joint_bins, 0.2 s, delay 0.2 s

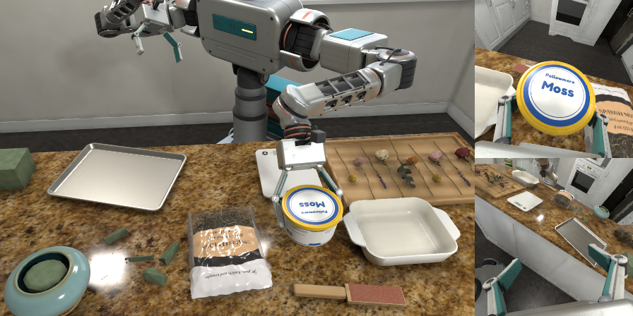R joints 82 44 -47 138 -124 90 -27, 443 -59 221, 40 68 -62, 89 -13 43, 144. L joints 117 72 -113 97 -157 90 53, 651 665 111, 50 56 -66, 75 -67 0, 115. Torso joints 250. Camera 1166 903 711, -59 -52 -62, -65 76 -1

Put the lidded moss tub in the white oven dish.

128 128 128 128 128 128 128 255 132 151 131 138 126 126 113 184 128
